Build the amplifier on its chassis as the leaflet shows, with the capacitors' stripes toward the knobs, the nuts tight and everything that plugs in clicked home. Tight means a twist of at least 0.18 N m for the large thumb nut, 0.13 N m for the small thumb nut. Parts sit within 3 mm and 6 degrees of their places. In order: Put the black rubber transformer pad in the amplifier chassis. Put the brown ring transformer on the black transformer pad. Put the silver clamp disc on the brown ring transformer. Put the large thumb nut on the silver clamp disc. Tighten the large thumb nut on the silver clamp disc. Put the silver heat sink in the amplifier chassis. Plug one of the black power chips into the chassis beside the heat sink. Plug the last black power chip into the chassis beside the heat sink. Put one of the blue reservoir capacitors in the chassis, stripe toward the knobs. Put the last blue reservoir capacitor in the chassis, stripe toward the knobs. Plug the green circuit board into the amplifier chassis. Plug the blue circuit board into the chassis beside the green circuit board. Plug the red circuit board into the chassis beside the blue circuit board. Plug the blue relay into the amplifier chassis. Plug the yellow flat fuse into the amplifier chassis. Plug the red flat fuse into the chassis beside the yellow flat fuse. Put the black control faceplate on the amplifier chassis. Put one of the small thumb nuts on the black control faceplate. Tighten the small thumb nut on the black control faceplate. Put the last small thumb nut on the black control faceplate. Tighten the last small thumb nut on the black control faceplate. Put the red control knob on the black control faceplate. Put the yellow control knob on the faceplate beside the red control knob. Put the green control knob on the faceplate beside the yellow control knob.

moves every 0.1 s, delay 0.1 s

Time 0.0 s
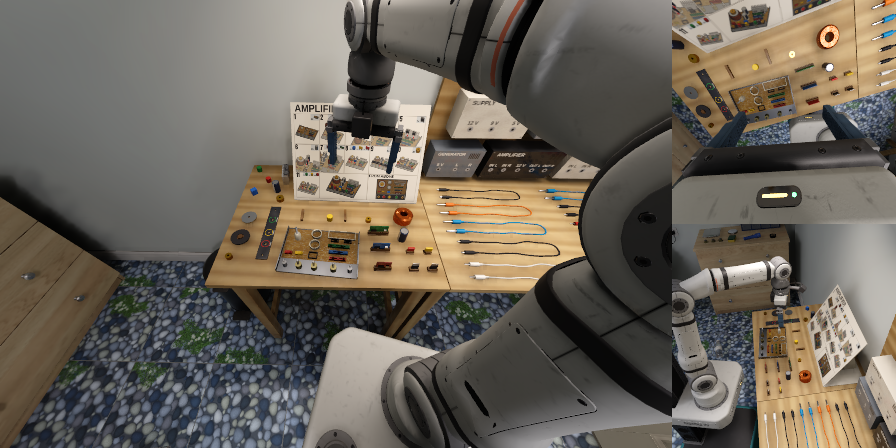C551 R513574350500600501596500474110e543515261 E515550

hold
E506500
E521501
E544503
E570505
E596507
E620509
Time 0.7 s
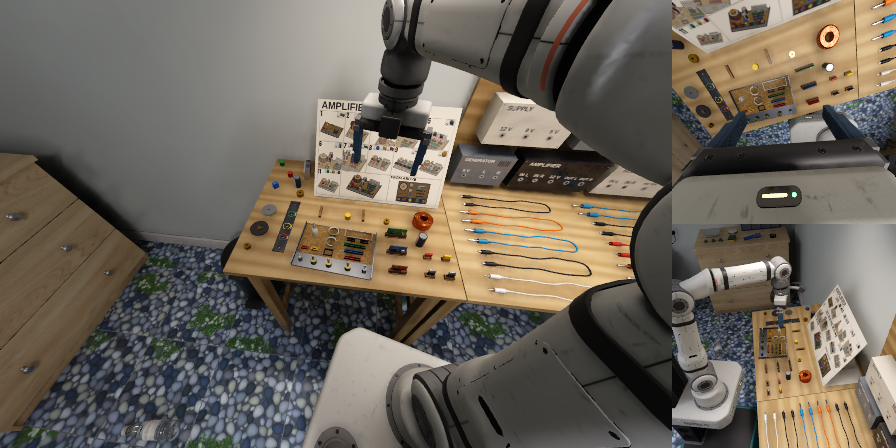C551 R536574346500600501590500456110e548515253 E526551

E641510
E658511
E671512
E679513
E681513
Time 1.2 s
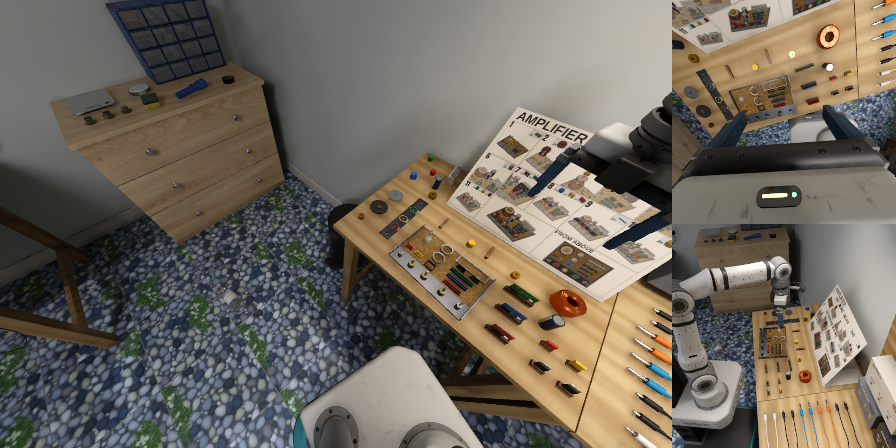C555 R608573287501600500532500405110e550514213 E571554

E679513
E671512
E659511
E642510
E621509
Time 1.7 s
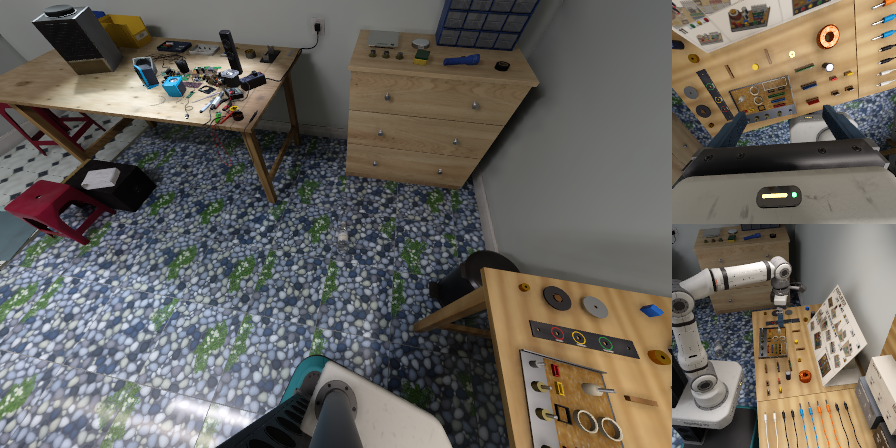C558 R615572189501600500451500413110e521512183 E619558

E597507
E570505
E542503
hold
hold
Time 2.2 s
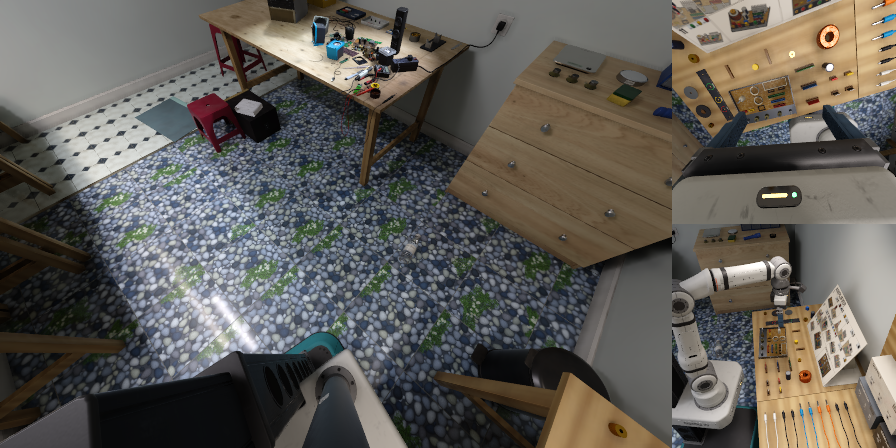C560 R580571140500600499415500448110e495512179 E648560

hold
hold
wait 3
E492499
E476499
E455497
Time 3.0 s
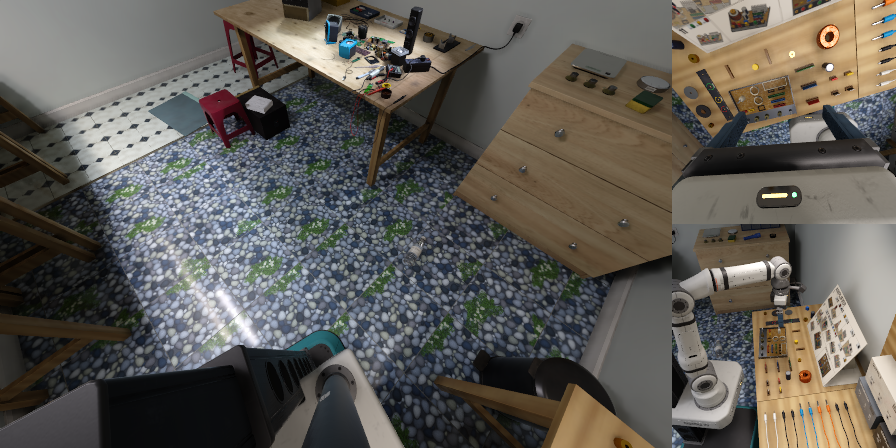C560 R578571138500600499414500450110e494512180 E650560

E431496
E407494
E385493
E365492
E349491
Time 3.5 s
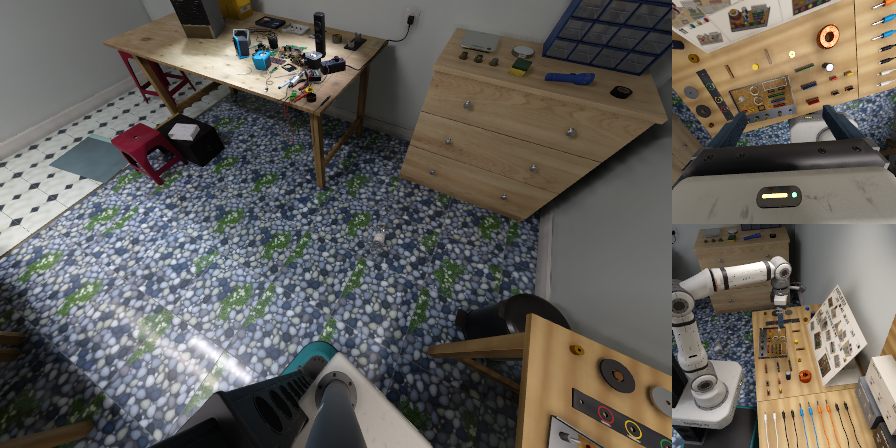C559 R607572172501600500438500422110e513512180 E628559

E335490
E324489
E316489
E313489
E313489
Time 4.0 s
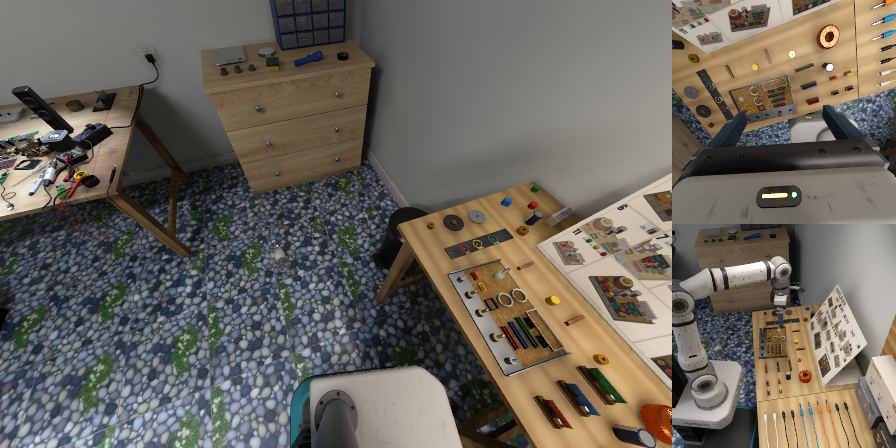C556 R614573274501600500520500402110e548513207 E579556

E317489
E325489
E336490
E351491
E368492
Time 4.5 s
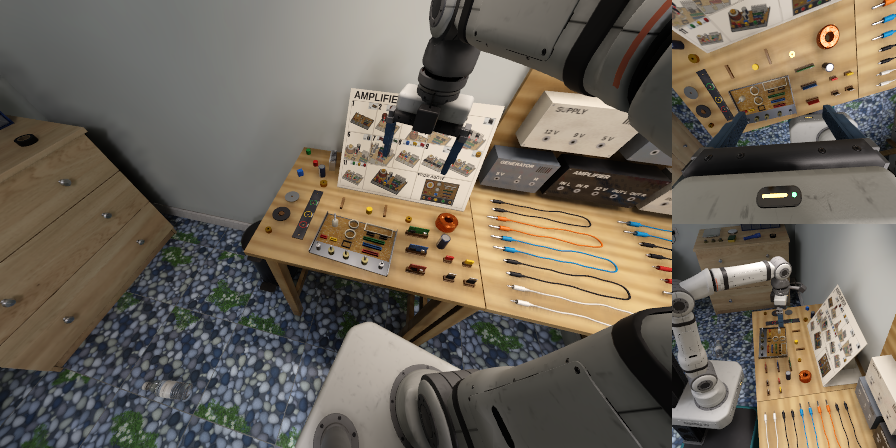C552 R521574350500600501595500468110e544514259 E519552

E389493
E411494
E436496
E461498
hold
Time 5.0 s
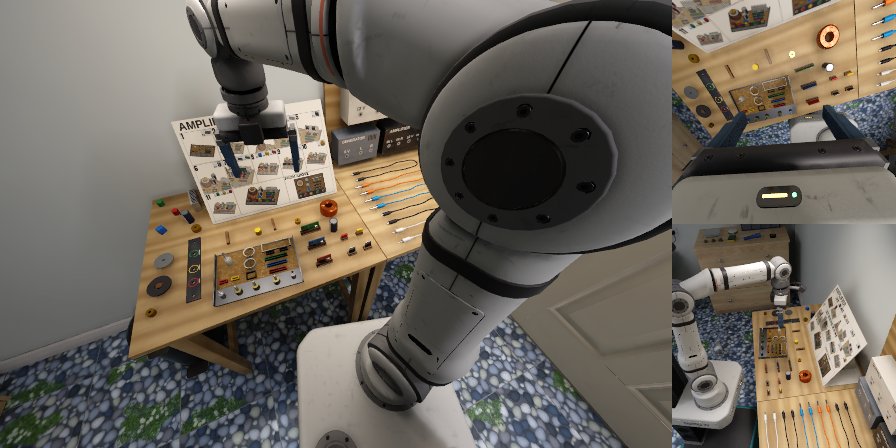C550 R460575344500600501598500517110e525515276 E490550

hold
hold
hold
hold
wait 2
B495500497
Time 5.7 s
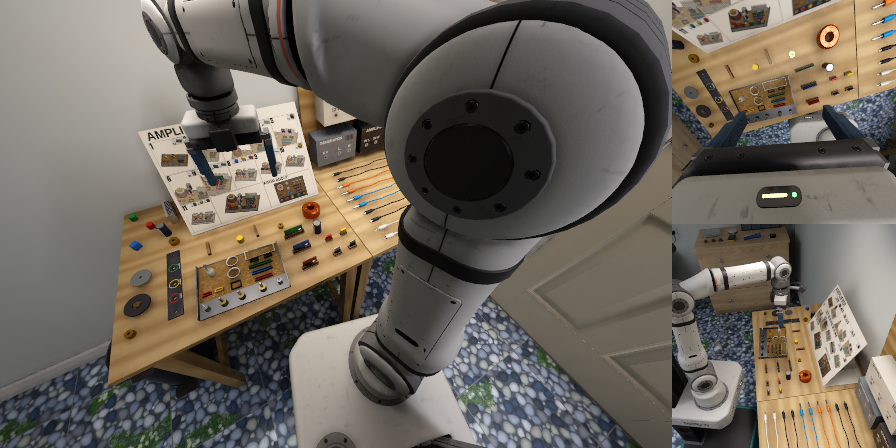C550 R453575341500600501597500524110e522515278 E486550

B484500490
B472501480
R501499498 B462501469
B454501461
B449502455
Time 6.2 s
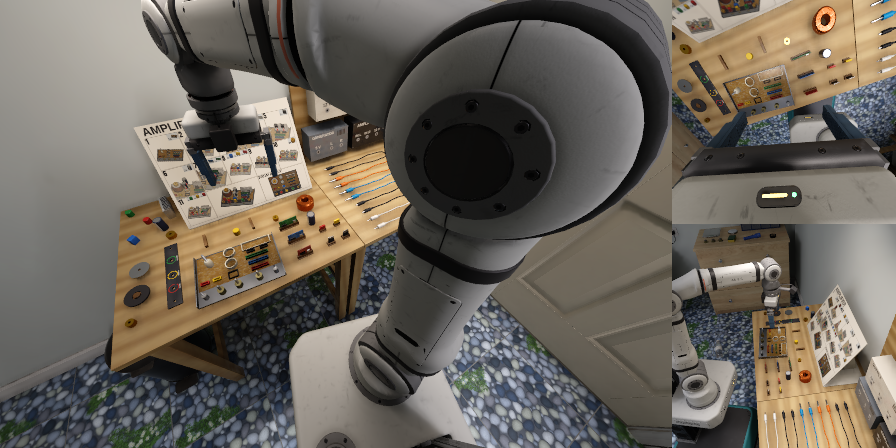C550 R453575341500600500597500524110e521515280 E486550

B449502453
R501500501 B453502454
B460502457
B471502465
B483503475
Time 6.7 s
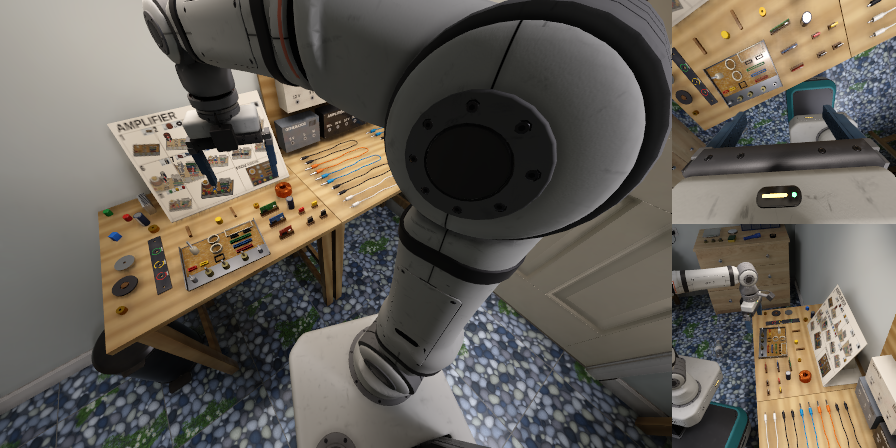C550 R453574342500600501597500524110e521515280 E486550

R499501501 B494504490
R498500500 B500504503
B501504513
B500504526
R500500498 B500504541
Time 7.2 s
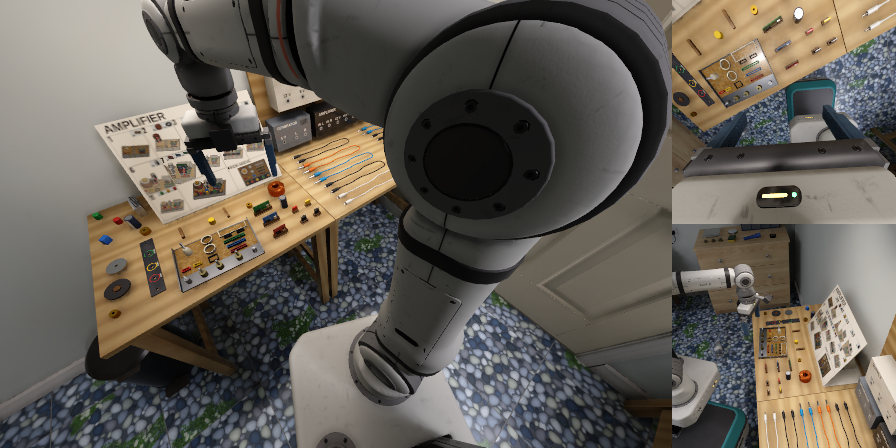C550 R453575341500600501597500524110e522515278 E486550

B501505554
R499500499 B501505564
B501505573
B501505582
B500506590
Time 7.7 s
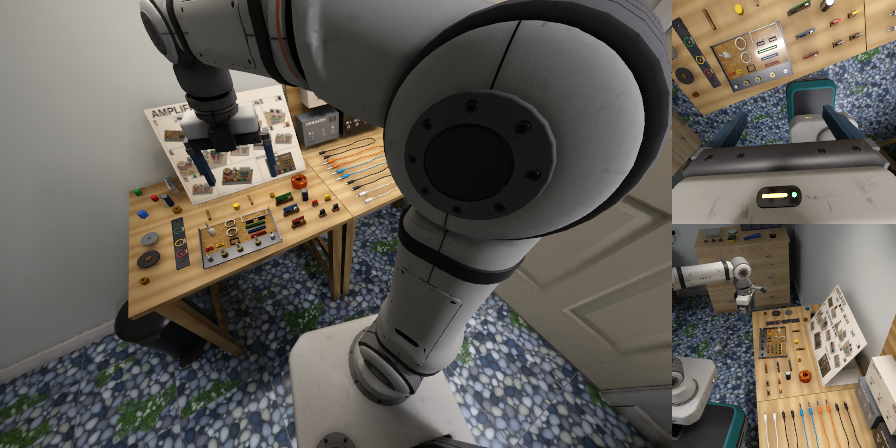C550 R453574341500600501597500524110e522515278 E486550

B500506597
R500500499 B499507604
B500508609
R499500500500499500500 B499507614
B498508618
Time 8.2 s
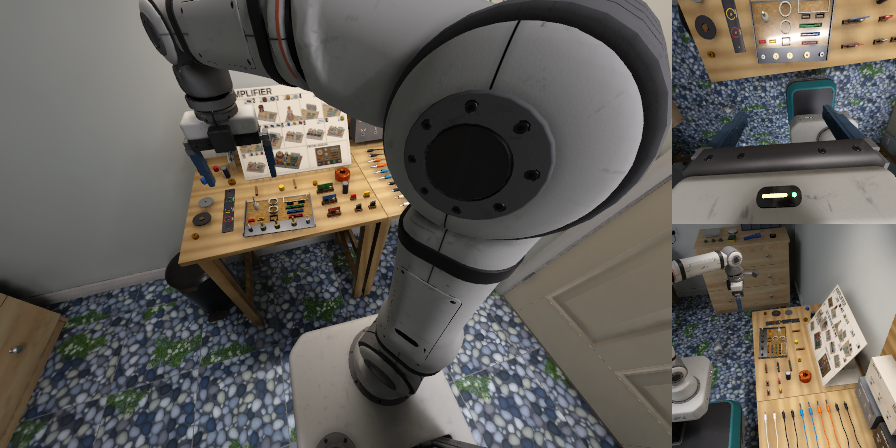C550 R452575341500600501597500524110e522515278 E486550

B500510619
B499510617
R501500500 B498509617
B500513614
B502513609
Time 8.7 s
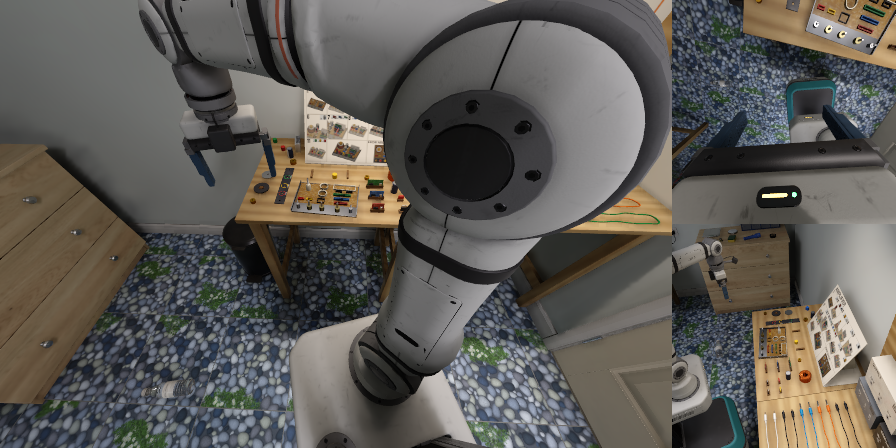C550 R452574341500600501597500525110e522515278 E486550

B499510602
B501514595
B503515587
B502512580
B503515574
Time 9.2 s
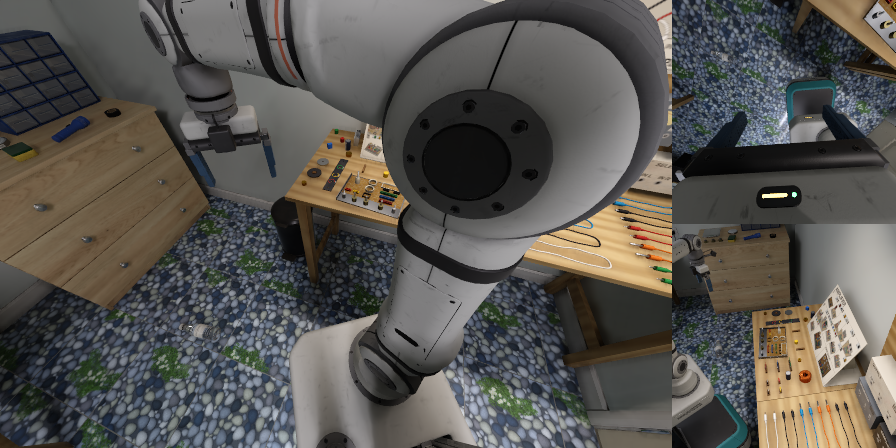C550 R452575341500600500597500525110e522515278 E486550

B504516562
R501501502 B503514553
B504515545
B504515531
R501500501500501500500 B502514521
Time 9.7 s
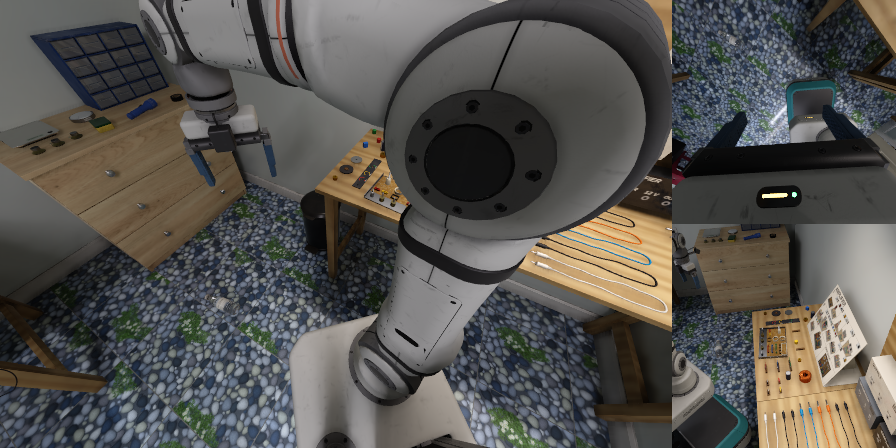C550 R453575341500600501597500525110e522515277 E486550

B503515510
R501501501 B506515498
B513515479
R500500501 B521514456
R499500503 B528512430
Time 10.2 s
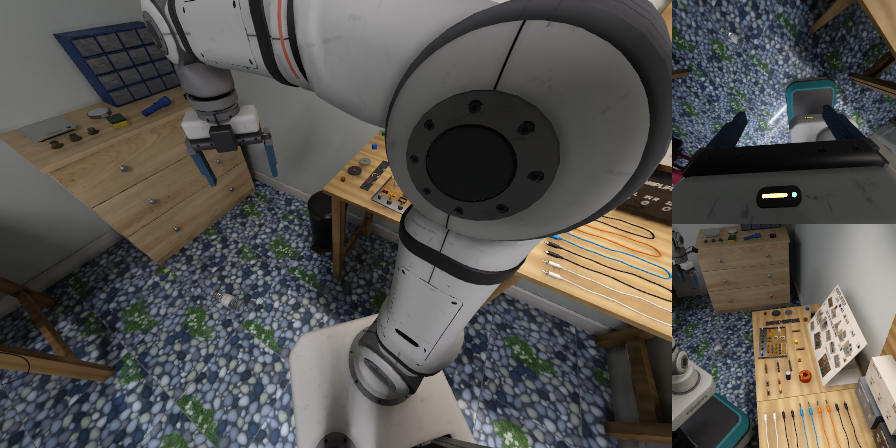C550 R453574341500600501597500524110e522515277 E486550

B534511407
R502500501 B538509389
B541507377
R501500501500501500500 B541505368
B540503365
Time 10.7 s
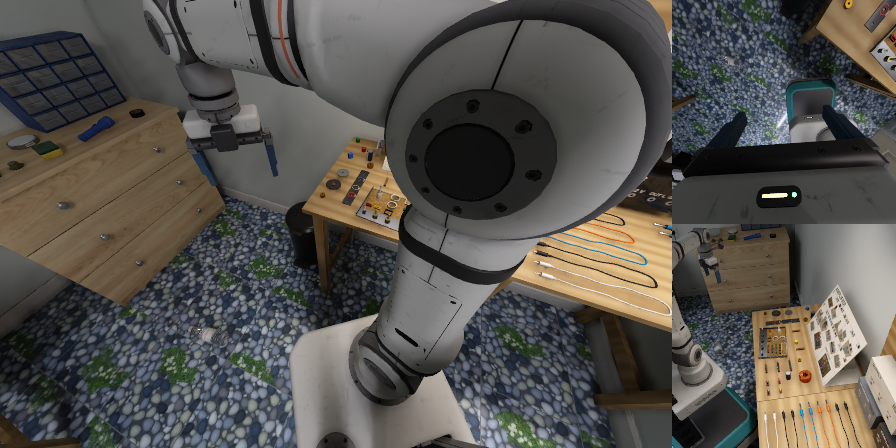C550 R453575342500600501597500524110e522515275 E486550

B538501368
B535498379
B528498394
B520496415
B515493446
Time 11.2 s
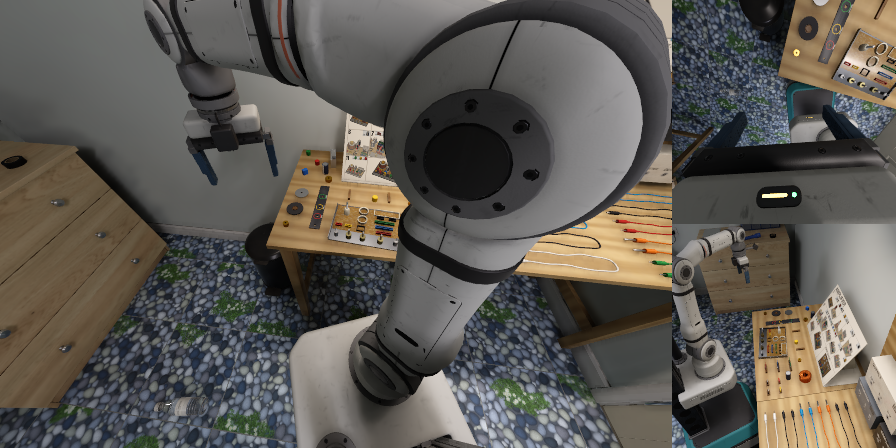C550 R453575342500600501597500523110e522515277 E486550

R500500500
R498499496500499500500
hold
hold
R499501500
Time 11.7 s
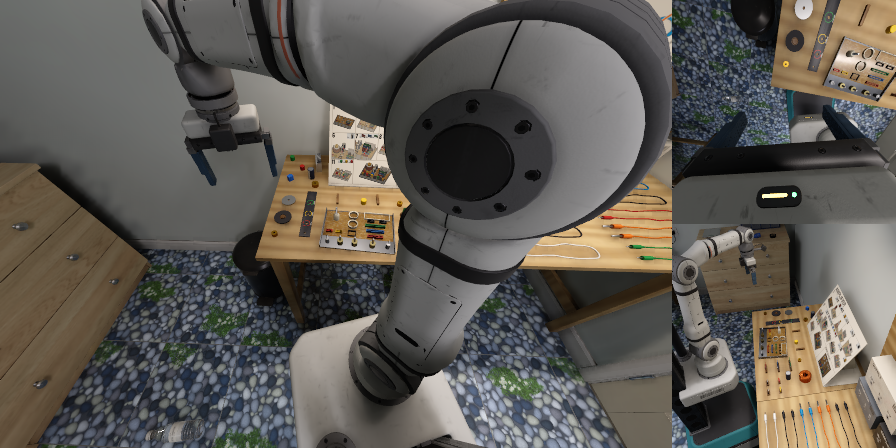C550 R453574341500600501597500524110e522515277 E486550

hold
hold
hold
hold
hold
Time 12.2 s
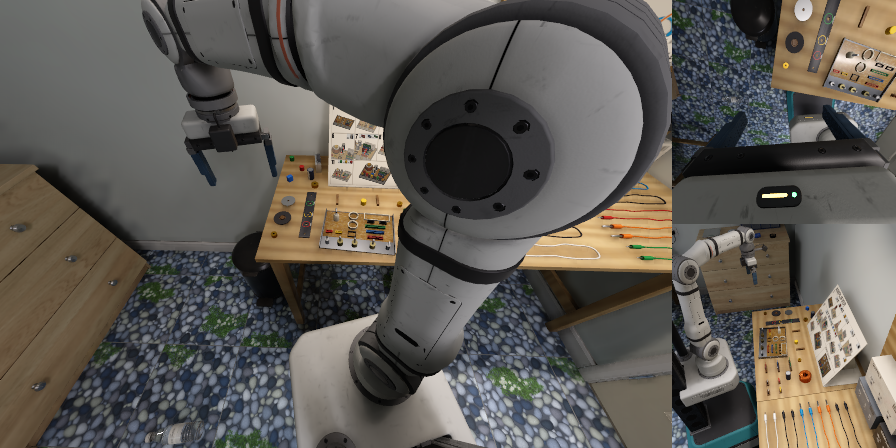C550 R453575341500600501597500524110e522515278 E486550

R500495500500500500460 B500500500
R500490501500500500460
R501491507500500500460
R502496513500500500467
R503506527
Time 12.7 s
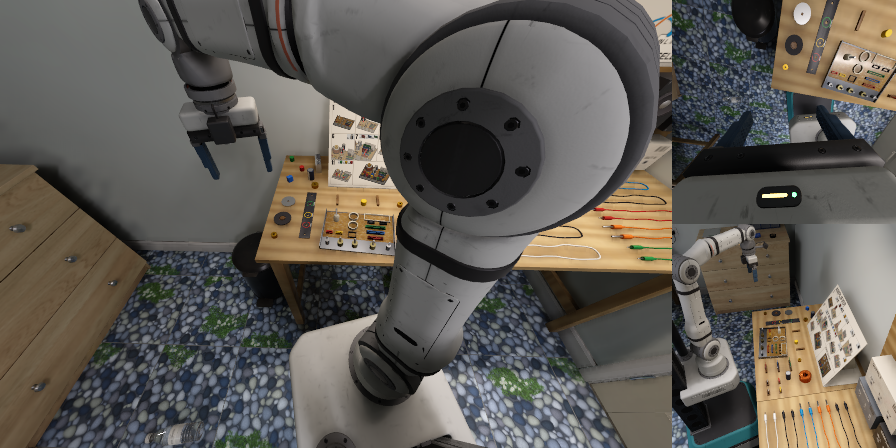C550 R453571343500600501597500524088e521515279 E486550

R505515539
R505527541
R505538537
R504546530
R503550524
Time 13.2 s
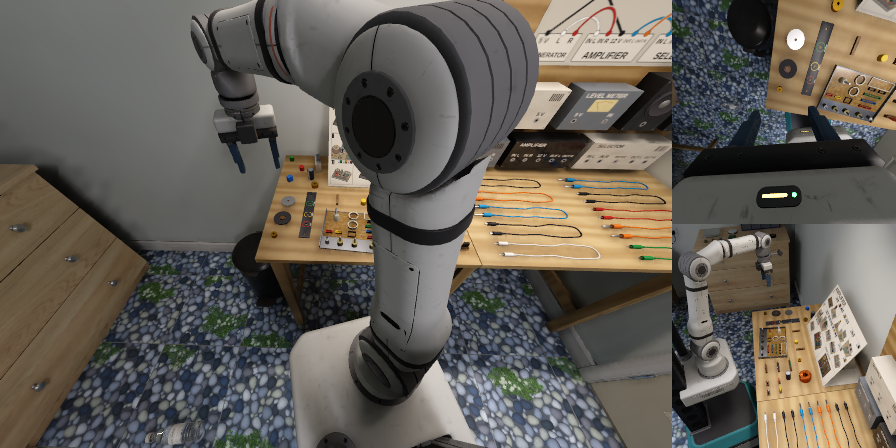C550 R456585362500600500597500524068e515517288 E486550

R502553516
R501555512500500500500
R501555508
R501554506
R501549503
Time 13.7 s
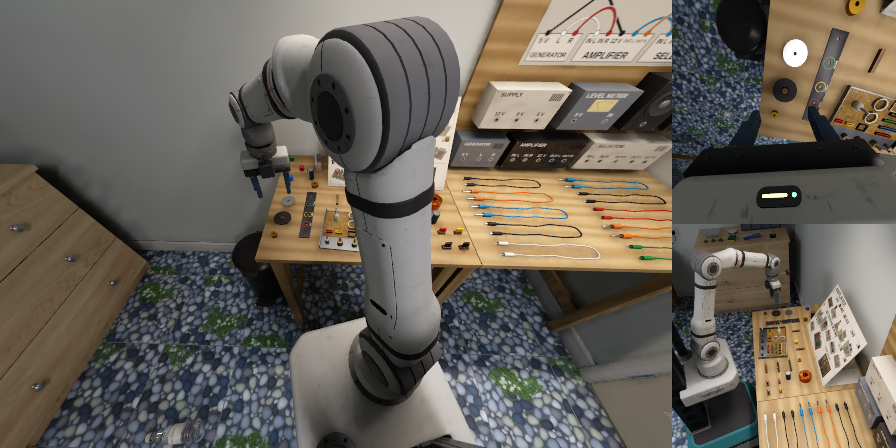C550 R456613369500600499597500524068e509520298 E486550

R500541501
R500529500
R500518500
R500508500
hold
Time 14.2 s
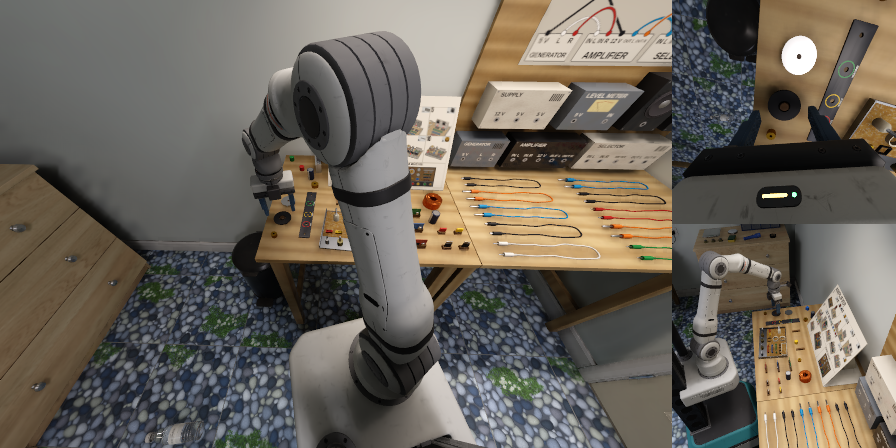C550 R456630370500600500597500524068e504523305 E486550

hold
R501504500
R501509499
R501514499
R500515499500500501492
R500512500
